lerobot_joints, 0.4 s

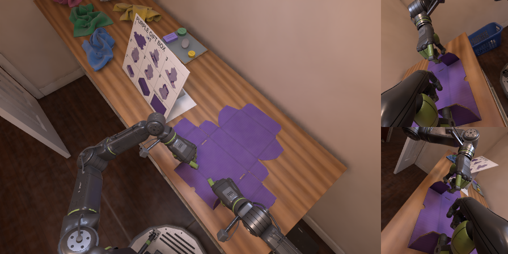R joints 97 44 -96 120 85 -39 11, 411 -15 826, 8 17 -98, 36 91 19, 21, tips 16 24 104, 16 77 107, 6 44 75, -10 40 66, -22 39 60. L joints 57 45 -40 100 103 -83 -43, 444 142 824, 1 -17 -99, -1 99 -17, 23, tips 17 -22 105, 16 -77 107, 6 -43 75, -10 -40 66, -22 -39 60. Torso joints 227. Base. Camera 233 -17 1666, 38 25 -89, 56 -83 0
{"right_j1.pos": 97.5, "right_j2.pos": 44.4, "right_j3.pos": -96.1, "right_j4.pos": 120.1, "right_j5.pos": 85.2, "right_j6.pos": -39.5, "right_j7.pos": 11.2, "right_grip.pos": 22, "right_thumb_x.pos": 16.2, "right_thumb_y.pos": 23.7, "right_thumb_z.pos": 104.1, "right_index_x.pos": 16.2, "right_index_y.pos": 76.6, "right_index_z.pos": 107.3, "right_middle_x.pos": 6.1, "right_middle_y.pos": 43.6, "right_middle_z.pos": 74.6, "right_ring_x.pos": -10.1, "right_ring_y.pos": 40.0, "right_ring_z.pos": 65.7, "right_little_x.pos": -21.6, "right_little_y.pos": 39.2, "right_little_z.pos": 59.9, "left_j1.pos": 57.1, "left_j2.pos": 45.0, "left_j3.pos": -40.3, "left_j4.pos": 100.4, "left_j5.pos": 103.2, "left_j6.pos": -83.5, "left_j7.pos": -42.8, "left_grip.pos": 24, "left_thumb_x.pos": 17.2, "left_thumb_y.pos": -22.4, "left_thumb_z.pos": 104.5, "left_index_x.pos": 16.2, "left_index_y.pos": -76.6, "left_index_z.pos": 107.3, "left_middle_x.pos": 6.1, "left_middle_y.pos": -43.5, "left_middle_z.pos": 74.6, "left_ring_x.pos": -10.0, "left_ring_y.pos": -40.3, "left_ring_z.pos": 66.4, "left_little_x.pos": -21.6, "left_little_y.pos": -39.2, "left_little_z.pos": 60.0, "t1.pos": 227.2, "forward.pos": 0.0, "left.pos": 0.0, "turn_left.pos": 0.0}

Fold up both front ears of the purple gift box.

{"right_j1.pos": 87.6, "right_j2.pos": 41.5, "right_j3.pos": -95.5, "right_j4.pos": 123.3, "right_j5.pos": 52.1, "right_j6.pos": -40.0, "right_j7.pos": 41.8, "right_grip.pos": 30, "right_thumb_x.pos": 18.0, "right_thumb_y.pos": 15.9, "right_thumb_z.pos": 106.1, "right_index_x.pos": 16.2, "right_index_y.pos": 76.7, "right_index_z.pos": 107.3, "right_middle_x.pos": 6.1, "right_middle_y.pos": 43.6, "right_middle_z.pos": 74.7, "right_ring_x.pos": -10.2, "right_ring_y.pos": 40.2, "right_ring_z.pos": 66.3, "right_little_x.pos": -20.8, "right_little_y.pos": 39.5, "right_little_z.pos": 59.4, "left_j1.pos": 47.9, "left_j2.pos": 47.3, "left_j3.pos": -40.7, "left_j4.pos": 107.4, "left_j5.pos": 96.3, "left_j6.pos": -67.5, "left_j7.pos": -35.1, "left_grip.pos": 29, "left_thumb_x.pos": 15.8, "left_thumb_y.pos": -16.3, "left_thumb_z.pos": 106.2, "left_index_x.pos": 16.2, "left_index_y.pos": -76.7, "left_index_z.pos": 107.3, "left_middle_x.pos": 5.9, "left_middle_y.pos": -43.5, "left_middle_z.pos": 74.1, "left_ring_x.pos": -10.2, "left_ring_y.pos": -39.9, "left_ring_z.pos": 66.0, "left_little_x.pos": -20.8, "left_little_y.pos": -39.5, "left_little_z.pos": 59.4, "t1.pos": 226.1, "forward.pos": 0.0, "left.pos": 0.0, "turn_left.pos": 0.0}
